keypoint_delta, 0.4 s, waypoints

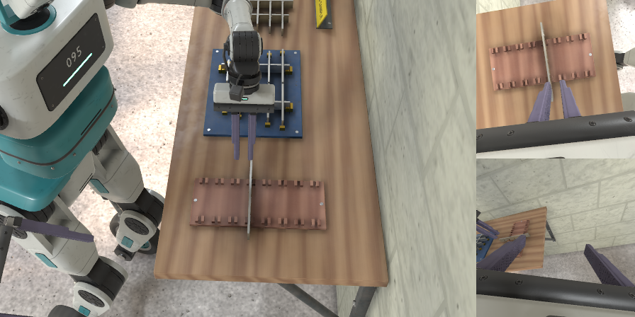R -281 845 413, 83 55 10, -14 38 -92, 128. L -8 1009 806, -2 95 -32, -100 -1 5, 20. Base. Camera 1921, -2 79 62, 100 2 0

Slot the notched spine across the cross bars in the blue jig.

R500500500500500499500500499 L512519412502500501502500501 B500500500
